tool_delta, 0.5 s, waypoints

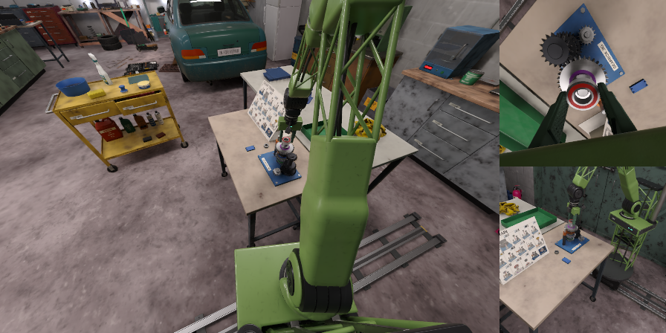R 197 601 694, 0 100 0, -100 0 3, 50. Base. Camera 793, 0 76 65, 100 0 0

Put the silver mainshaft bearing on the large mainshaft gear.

R500500522500500500488 B500500500
